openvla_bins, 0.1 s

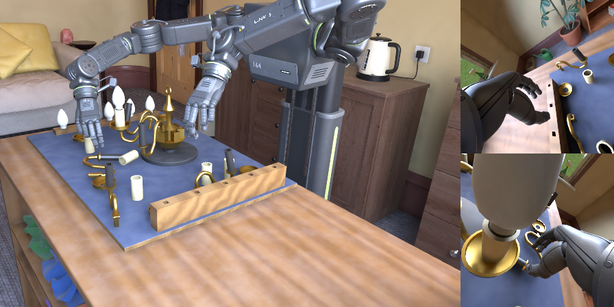R -365 -38 1149, 7 89 45, 24 42 -87, 34, tips 13 16 105, 20 63 106, 5 62 105, -9 35 54, -18 33 49. L -71 -53 922, -4 91 40, 45 -34 82, 36, tips 13 -15 105, 20 -64 106, 5 -64 105, -8 -34 56, -18 -33 50. Base. Camera 521, 4 -92 -40

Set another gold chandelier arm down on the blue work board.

128 129 129 128 128 128 106 128 128 128 128 128 128 128 128 128 128 128 128 128 128 128 128 128 128 128 128 128 116 128 128 128 128 128 128 128 128 128 128 128 128 128 128 128 128 128 128
